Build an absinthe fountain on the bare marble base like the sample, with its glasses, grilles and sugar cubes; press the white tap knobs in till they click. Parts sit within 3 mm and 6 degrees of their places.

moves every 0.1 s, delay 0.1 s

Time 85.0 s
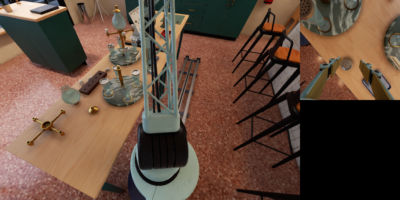C551 R495660478499600499462500593076e501486402

R514509499
hold
R502500500
hold
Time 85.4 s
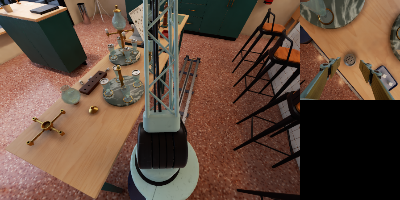C551 R502664478499600499462500593076e505487404

R500500500
R500502500
R500510500
R500518500
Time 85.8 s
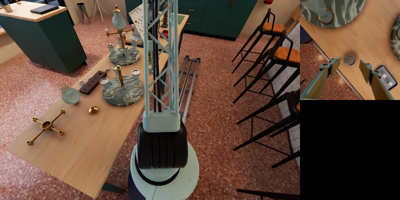C551 R502664478500600500462500593076e504487404

R500522500
R500519500
R500514500
R500509500
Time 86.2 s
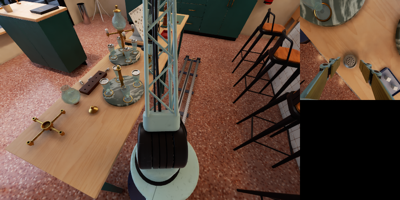C551 R502671478500600499462501593076e504492408

R500504500
hold
hold
R500500500500500500478
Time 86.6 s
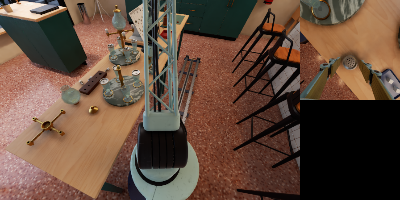C551 R502674478500600500462500593076e504493409

hold
hold
hold
hold
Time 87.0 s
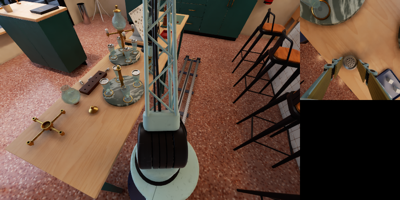C551 R502674478500600500462500593058e504493409

hold
hold
R500500500500500500495
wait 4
R500491499
R501480495
R501469482
R502465468
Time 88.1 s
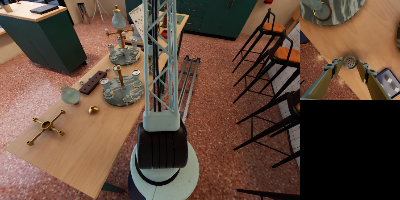C551 R502670477500600500462500593057e504491407

R502462454
R503461447
R502462444
R501462444
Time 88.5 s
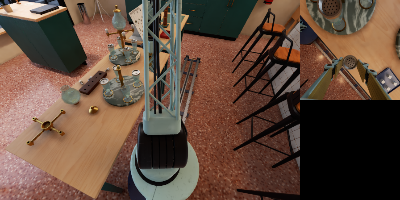C551 R503655461500600502462498593057e505475390

R498463443
R493465442497500500500
R485470442
R477474442
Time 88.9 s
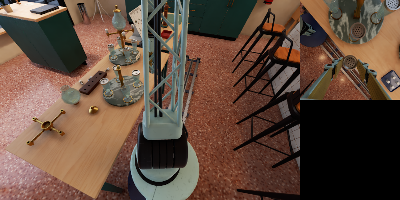C551 R502640438500600502462498593057e505459368

R466481446
R458487449
R450495455
R446500460
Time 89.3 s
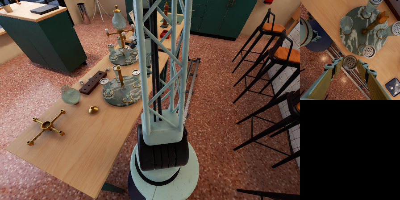C551 R490632416501600502463498593057e498449349

R446503464
R449503468
R457505473
R466507479
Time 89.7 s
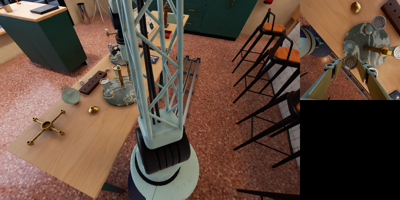C551 R469632400503600502462500593057e488447341

R479509487
R489509493
R496507498
hold
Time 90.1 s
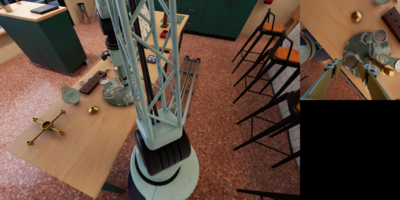C551 R459635394501600500462500593057e483448341

hold
hold
R500507500
R500515500
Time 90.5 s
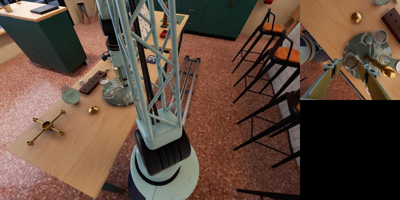C551 R459636394500600500462500593057e483448342

R499516501
R500510500
R500504499
hold
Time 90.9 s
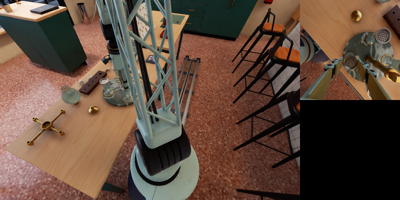C551 R459641394500600499462501593057e480451347

R500501500
hold
R500501500500500500514
hold
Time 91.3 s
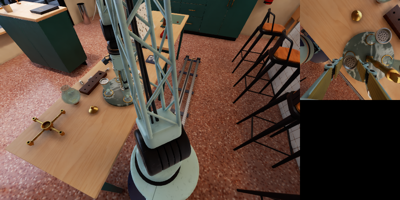C551 R459641394500600500462500593057e480451347

hold
hold
hold
hold
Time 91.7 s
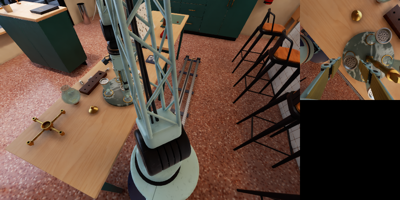C551 R459641394500600500462500593072e480451347

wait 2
R500489500
R500477501500501500462
R503461504
R505453511500502500500
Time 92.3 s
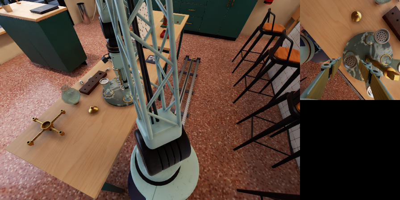C551 R459637394500600500463500593072e482449343

R511452521500503500500
R517461533500503500500
R524479546499504500500
R528495554499505499500
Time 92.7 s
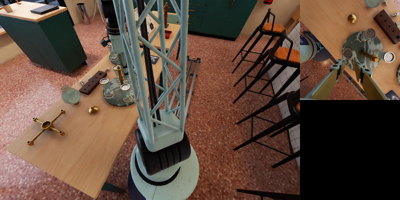C551 R463619402499600500466499594034e490444331

R530510559500505499500
R530519558501505499500
R529525558502505499500
R527527559502506498500
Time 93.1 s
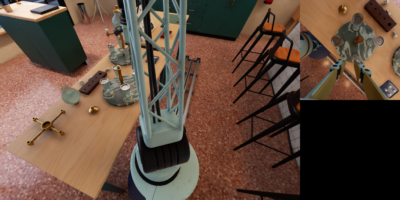C551 R474620424498600498472501596034e493449348

R525528560502506498500
R522527560503506498500
R520528561503506499500
R518527561503506499500
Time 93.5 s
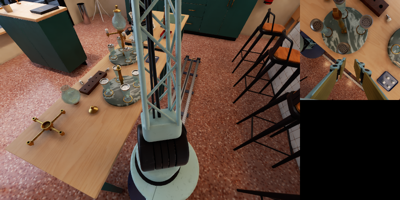C551 R484631448499600497480502598034e496460370

R517528562503506499500
R515528562503506499500
R514528563503505499500
R513528564503505499500
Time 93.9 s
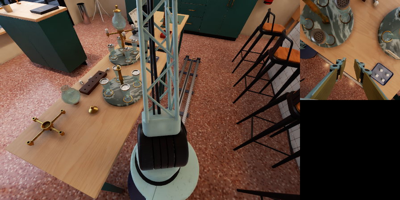C551 R490642472499600497488503599034e499475390

R511528564503505499500
R510528563503505500500
R509528561503504500500
R507526557504503500500
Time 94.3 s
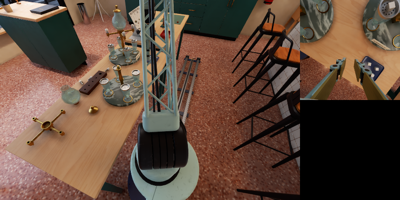C551 R495652498499600497495503600034e501493409

R505522549504503499500
R505517539
R503512527
R502508517
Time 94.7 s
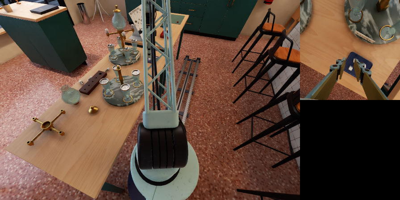C551 R497661518500600497499503600034e502511422

R501504508
hold
hold
R500500500
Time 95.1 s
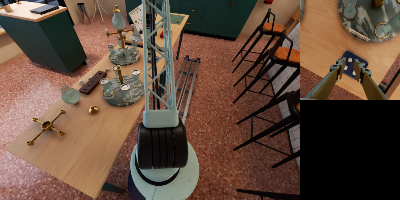C551 R498663522500600499499501600034e502514424

R500502500500501500500
R500508500500504500500
R500516500500507500500
R500520500500506500500
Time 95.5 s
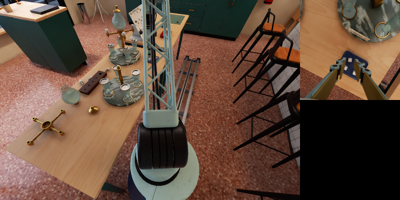C551 R498664522500600500501500600034e502514424

R500520500
R500515500501501500500
R500510500
hold
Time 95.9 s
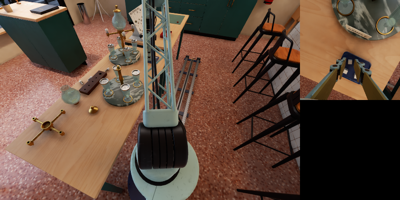C551 R498672522500600500507500600034e502518426

hold
R500500500
R500500500500500500477
hold
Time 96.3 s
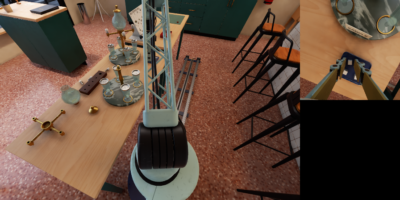C551 R498673522500600500507500600034e502518427

hold
hold
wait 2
R500500500500500500494
hold
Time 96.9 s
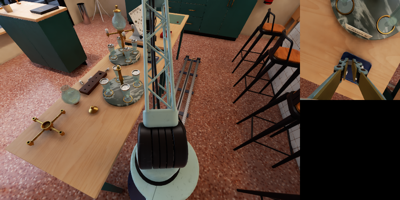C551 R498673522500600500507500600015e502518427

hold
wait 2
R500491500
R499482497
R496471487500498500500
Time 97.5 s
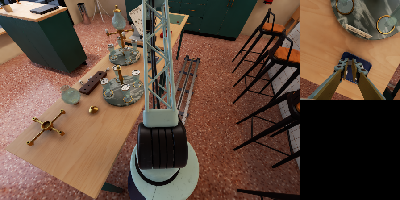C551 R498672522500600500507500600015e502518426

R493468475499496500500
R490465462499494500500
R487465454499493500500
R486465450498492500500
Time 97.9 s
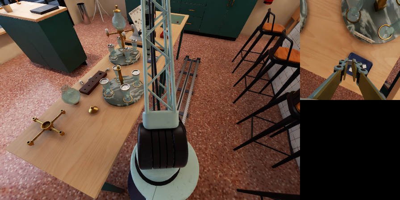C551 R495660513500600501502499600015e501504417

R486466450497492500500
R487468449497491500500
R486470448497490500500
R485473446497490500500
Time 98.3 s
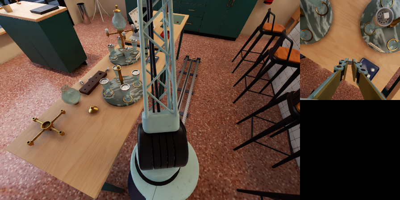C551 R490646493500600502491498600015e498485401

R485476446497490500500
R485481444497490500500
R484484443497490500500
R484488442497491500500
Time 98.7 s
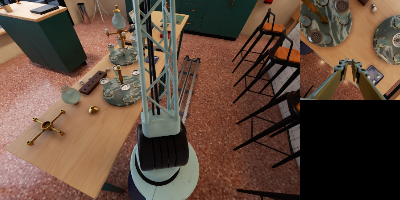C551 R484636471500600503476497597015e495470384

R484491442497491500500
R485494444497492500500
R486496449497493501500
R488499457497495501500
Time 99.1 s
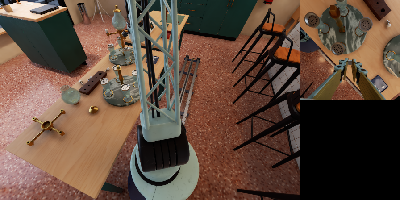C551 R477632447500600502464498593015e492459368

R491503467
R494506480498498500500
R498507491
R499505497
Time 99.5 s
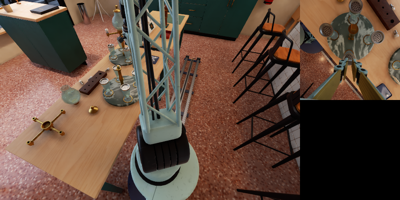C551 R473632433500600501460499592015e490455360

R500503499
hold
hold
R500507500
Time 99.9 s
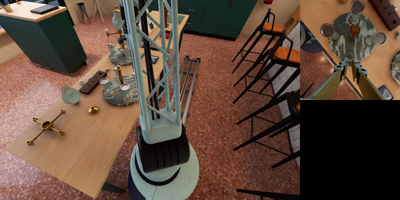C551 R473634432500600500459500591015e490456361

R500514500
R500516500
R500510500
R500505500
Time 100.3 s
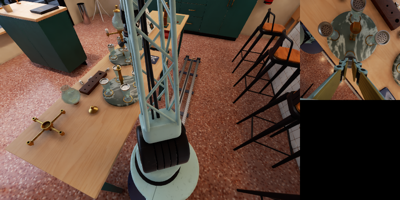C551 R473638432500600500459500591015e489458365

hold
hold
R500500501500500500511
hold
hold
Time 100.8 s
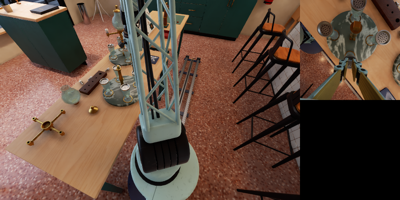C551 R473639432500600500459500591015e489458365

hold
hold
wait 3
R500491500
R501481504500500500508
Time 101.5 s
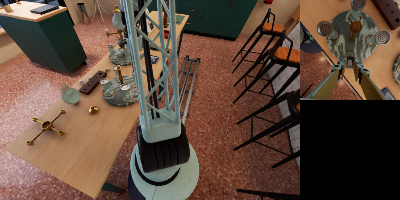C551 R473639432500600500459500591026e489458365

R504478515500501500500
R508484529
R513496545499502500500
R517506556499503500500
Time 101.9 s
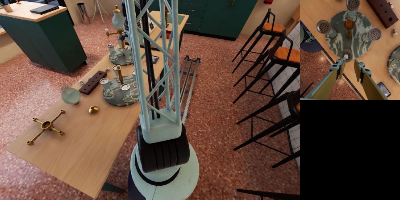C551 R476631440500600500460500592034e491457363

R518517563500504500500
R518520562501504500500
R518522561502504500500
R518523561502504499500
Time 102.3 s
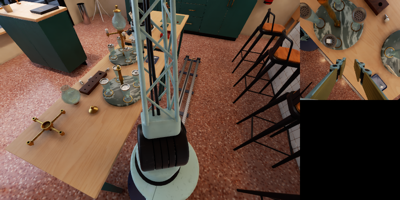C551 R482637465499600498465502594034e494468381

R518524561503504499500
R517524561503505499500
R517524561503505500500
R518524562503504500500
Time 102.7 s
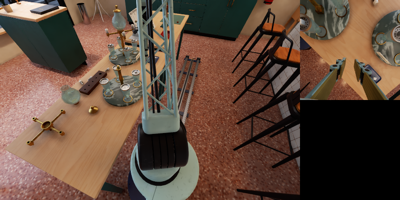C551 R489646489500600497471503596034e497483400

R518524561503504499500
R517523561503504499500
R517523559503503499500
R516521554504503500500
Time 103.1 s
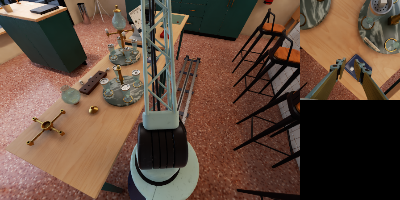C551 R497655514500600497477503597034e501503416

R512519545
R510515536503502500500
R507510525
R505507516
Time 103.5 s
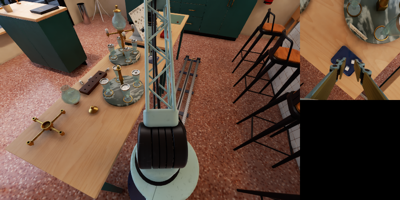C551 R501662531499600497479503598034e504521428

hold
R500502503
hold
hold
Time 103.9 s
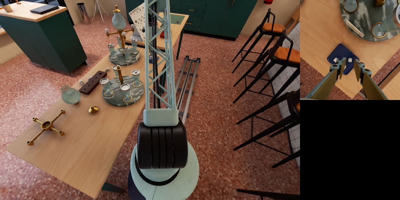C551 R502663534499600499479501598034e505524430

R500509500501502500500
R500517500501505500500
R500522500
R500518500500502500500
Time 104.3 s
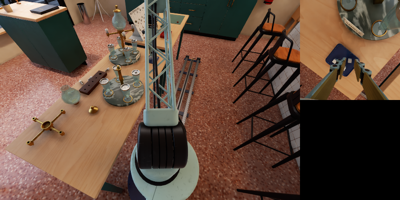C551 R502668534499600500484500599034e505525430

R500513500
R500510500
R500506500
hold
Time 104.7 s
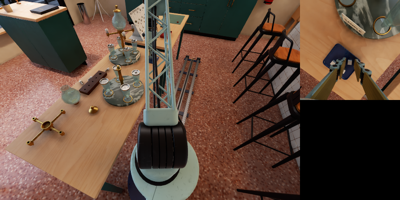C551 R502673534499600500484500599034e505529432

hold
R500499500500500500477
hold
hold
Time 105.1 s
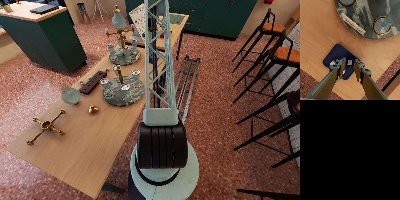C551 R502673534499600500484500599034e505529432

hold
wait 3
R500500500500500500494
hold
hold
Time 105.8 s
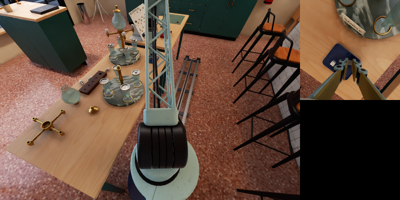C551 R502673534499600500484500599015e505529432

hold
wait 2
R500491499
R499482497
R492472489
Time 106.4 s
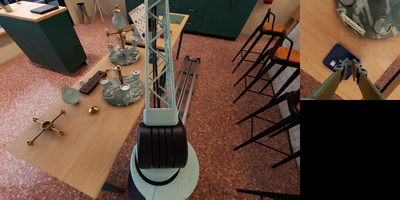C551 R502672534499600500484500599015e505528432

R483471479500499499500
R474468467500497499500
R469468460499496499500
R466468456498496500500
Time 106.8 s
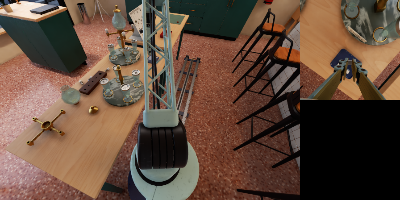C551 R496660526500600501483499598015e501514424

R466468456498496500500
R466469455497496501500
R465471455497496501500
R464474454497495501500
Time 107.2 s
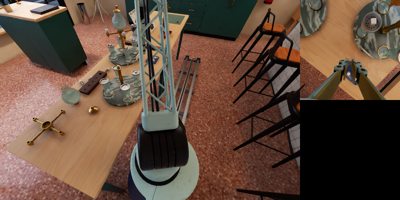C551 R483647508500600503477497597015e494495410

R464476454497495500500
R463479453497495500500
R462482452497495500500
R462486451498495501500
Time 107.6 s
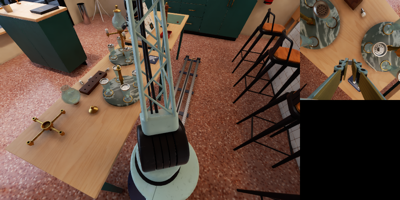C551 R468638489500600502470498596015e486481396

R462489450498495501500
R461492450498496501500
R461494450497496500500
R463496453497496500500
